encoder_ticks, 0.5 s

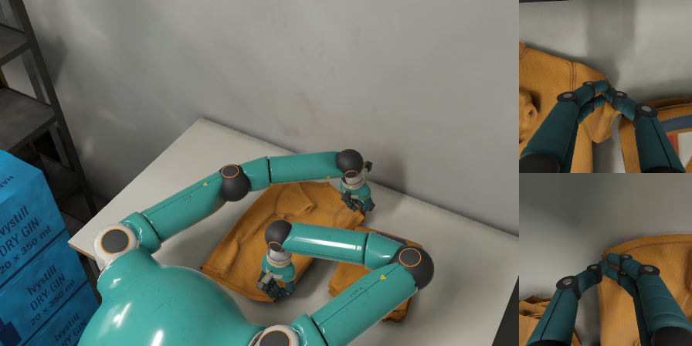R joints 123 55 -80 135 98 -79 13, 327 -49 47, -1 6 -100, -7 100 6, 0, tips 0 -2 145, 12 9 147, -12 6 146. L joints 125 15 -75 39 -101 80 -40, 685 -81 69, 30 -3 -95, -4 -100 2, 0, tips 0 7 146, 12 -5 148, -12 -5 146. Torso joints 352. Camera -362 -589 1327, 55 46 -70, 60 -80 -5
3452,2671,1143,3586,3159,1152,2200,0,0,-2,145,12,9,147,-12,6,146,3468,2219,1199,2491,904,2963,1589,0,0,7,146,12,-5,148,-12,-5,146,352

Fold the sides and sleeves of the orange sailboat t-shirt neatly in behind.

3450,2683,1149,3588,3166,1153,2184,0,0,27,125,12,-17,134,-12,-16,134,3470,2226,1201,2501,905,2964,1596,0,0,-25,125,12,24,132,-12,17,133,352
